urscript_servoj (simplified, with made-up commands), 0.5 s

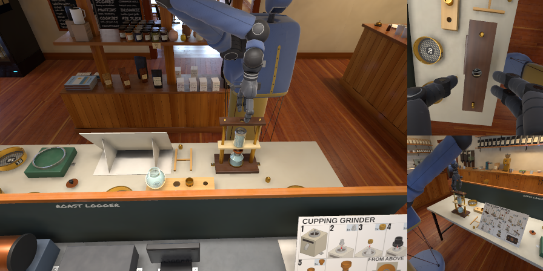R joints 142 41 -128 121 -71 31 -18, 635 -250 1162, 1 0 -100, -100 -1 -1, 64, tips 0 -45 176, 15 42 177, -15 42 177. Torso joints 670. Base. Camera 1480 -507 1763, -76 6 -65, 7 100 1
servoj([2.4788, 0.7150, -2.2347, 2.1143, -1.2314, 0.5417, -0.3142])
rq_move(148)
set_thumb([0.000, -0.045, 0.176])
set_index([0.015, 0.042, 0.177])
set_middle([-0.015, 0.042, 0.177])
set_torso([0.670])
set_base([0.000, 0.000, 0.0000])

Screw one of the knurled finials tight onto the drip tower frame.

servoj([2.4156, 0.5091, -2.2218, 1.9211, -1.1590, 0.6060, -0.7106])
rq_move(142)
set_thumb([0.000, -0.046, 0.177])
set_index([0.015, 0.044, 0.178])
set_middle([-0.015, 0.044, 0.178])
set_base([0.000, 0.000, -0.0004])
